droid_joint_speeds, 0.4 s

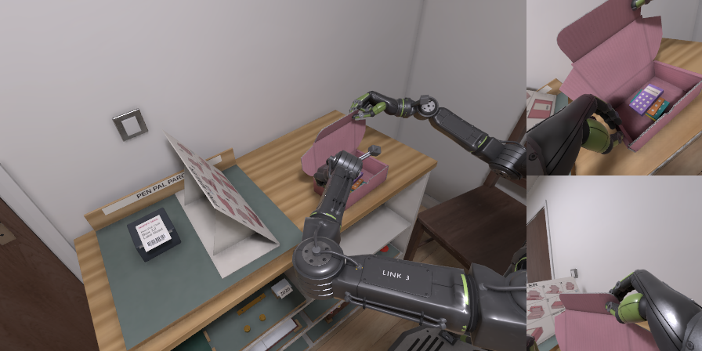R joints 43 30 -21 84 91 -33 1, 651 -142 225, 35 85 -39, 80 -5 60, 0, tips 20 43 124, 25 55 126, 7 52 125, -10 43 56, -22 42 51. L joints 83 33 -86 96 60 -60 59, 557 44 83, -5 -19 -98, -97 25 0, 10, tips 15 -35 124, 24 -59 125, 6 -59 126, -10 -40 66, -22 -39 60. Torso joints 385. Base. Camera 95 608 785, 63 -41 -66, -62 -77 -12

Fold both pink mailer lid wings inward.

[-0.12, -0.57, 0.66, -0.52, 0.92, -0.50, -2.12, 1.00, -0.004, 0.001, 0.000, 0.000, 0.000, 0.000, 0.000, 0.000, 0.000, 0.000, 0.000, 0.000, 0.000, 0.000, 0.000, 0.00, 0.00, 0.00, 0.00, 0.00, 0.00, 0.00, 0.88, 0.000, 0.000, 0.000, 0.000, 0.000, 0.000, 0.000, 0.000, 0.000, 0.000, 0.000, 0.000, 0.000, 0.000, 0.000, 0.000, 0.000, 0.000, 0.000]
